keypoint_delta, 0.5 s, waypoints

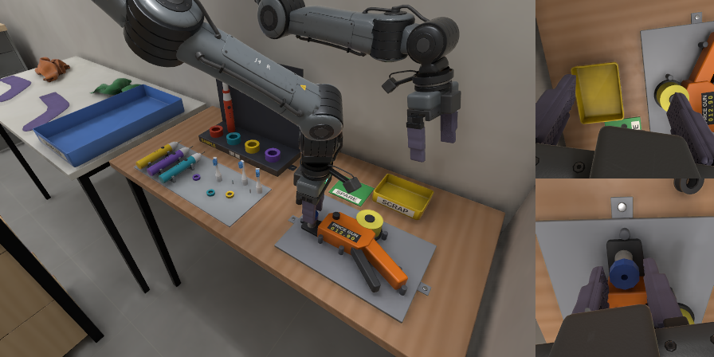R 85 542 517, 0 100 0, 49 0 87, 38. L 333 377 539, 20 95 -23, -83 3 -56, 94. Base. Camera 606, -3 64 77, 100 4 0

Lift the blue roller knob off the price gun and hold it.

R500501500469500552529500447 L500500500 B500500500
